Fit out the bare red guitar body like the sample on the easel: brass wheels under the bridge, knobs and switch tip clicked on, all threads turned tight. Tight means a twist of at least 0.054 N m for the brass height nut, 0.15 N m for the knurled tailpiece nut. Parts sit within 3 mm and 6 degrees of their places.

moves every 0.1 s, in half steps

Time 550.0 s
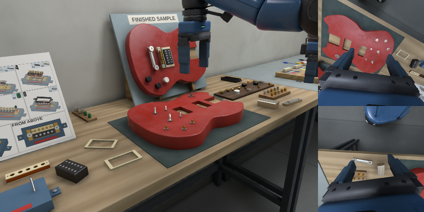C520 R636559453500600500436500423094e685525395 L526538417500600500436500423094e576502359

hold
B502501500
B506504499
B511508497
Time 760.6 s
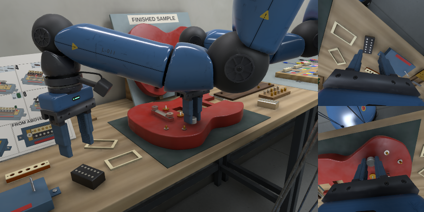C520 R523575409499600500419499441024e603519413 L454566359500600500450500413048e531520344

hold
hold
hold
hold
hold
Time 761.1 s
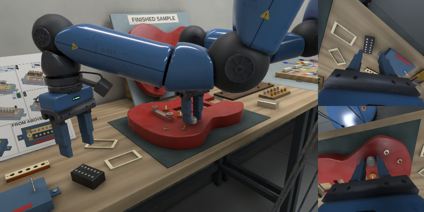C520 R523575410500600500419500441033e603519413 L454566359500600500450500413048e531520344

hold
R500488500
R501474502
R509466511
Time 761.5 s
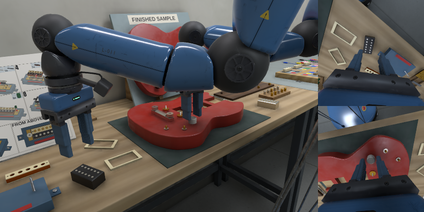C520 R523571410500600500419500441033e603519413 L454566359500600500450500413048e531520344

R519468526500500500503
R531482547
R543494565
R554500579
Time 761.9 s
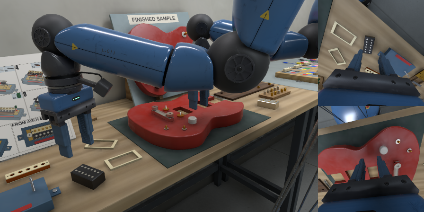C520 R530567421499600500419500441036e608521416 L454566359500600500450500413048e531520344

R559500586
R560500588
R560500588
R560502588
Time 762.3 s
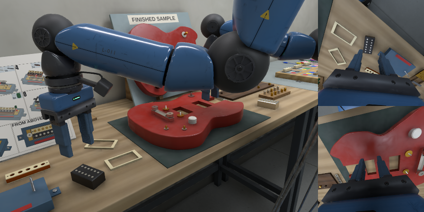C520 R544567441499600500419499441036e619524419 L454566359500600500450500413048e531520344

R558500589
R558500589
R560500588
R558500589
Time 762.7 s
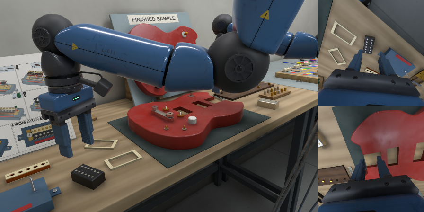C520 R557567460499600500419499441036e625524421 L454566359500600500450500413048e531520343

R558500589
R558500589
R559500590
R559500590
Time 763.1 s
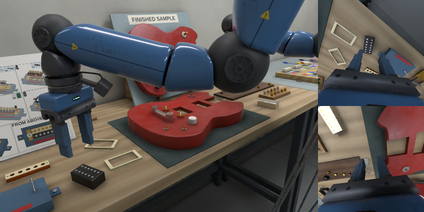C520 R570568480499600500419499441036e626524424 L454566359500600500450500413048e531520343

R558500589
R556500590500500500500
R557500591
R557498591
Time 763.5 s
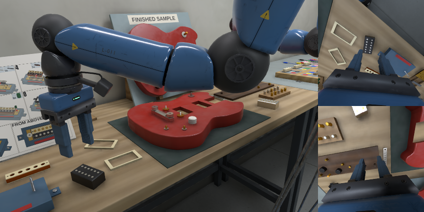C520 R583568499499600499419499441036e625523431 L454566359500600500450500413048e531520343

R559500590
R559500590
R558498589
R557498587
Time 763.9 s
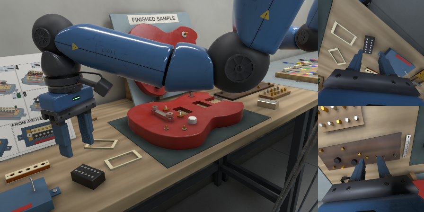C520 R596568519499600499419499441036e624520443 L454566359500600500450500413048e531520343

R556502585
R548520574
R537536557
R521538532
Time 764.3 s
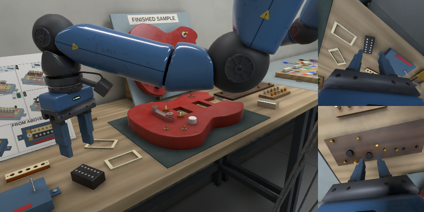C520 R606573533499600499419499441036e625515455 L454566359500600500450500413048e531520343

R508530512
R501520502
R500508500
R500502500
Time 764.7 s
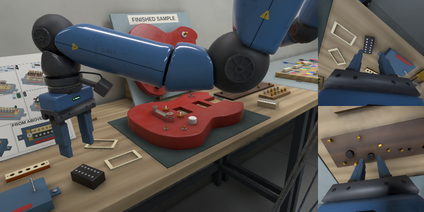C520 R606577534499600500419500441036e626515457 L454566359500600500450500413048e531520344

hold
hold
hold
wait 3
R499518498
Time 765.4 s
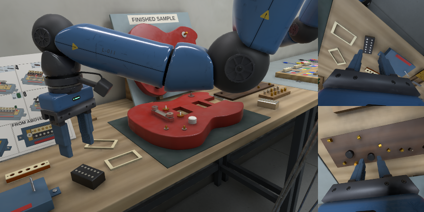C520 R606577534499600500419500441036e626515456 L454566359500600500450500413048e531520344

R499534498
R500534500
R501526502
R500518500
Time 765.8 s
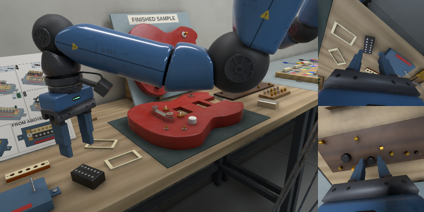C520 R606584534499600500419499441036e625514457 L454566359500600500450500413048e531520344

R500510500
hold
hold
R500498500500500500479
hold
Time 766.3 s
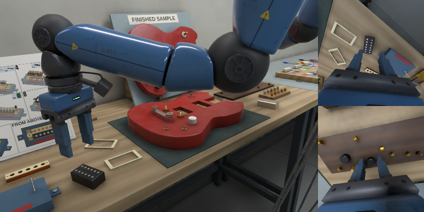C520 R606585534499600500419500441036e625514457 L454566359500600500450500413048e531520344

hold
hold
hold
hold
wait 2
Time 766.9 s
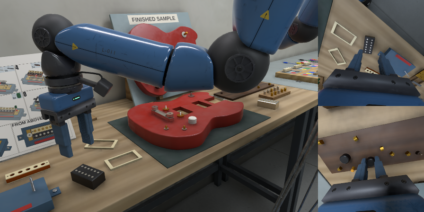C520 R606585534499600500419500441024e625514457 L454566359500600500450500413048e531520344

R500486500
R499468498
R496446493
R489430483
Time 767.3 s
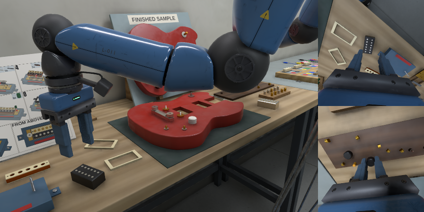C520 R605576533499600500419500441024e625515456 L454566359500600500450500413048e531520344

R475432459
R459444434
R445466416
R438488409
